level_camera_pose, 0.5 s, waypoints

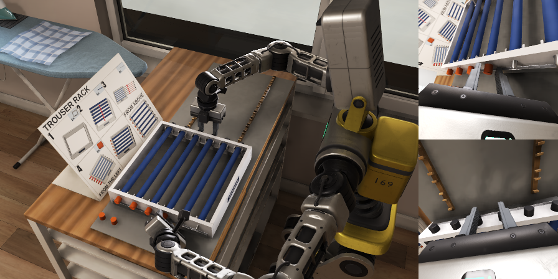R -19 1007 1070, 0 100 0, 92 0 -39, 42. L -146 1006 703, -16 48 86, 65 71 -28, 31. Base. Camera 1063, -1 70 71, 100 2 0
R495752517500600500592500461042 L463752426484548586565571472031 B500500500

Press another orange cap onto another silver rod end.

L463750421485549586564571471028
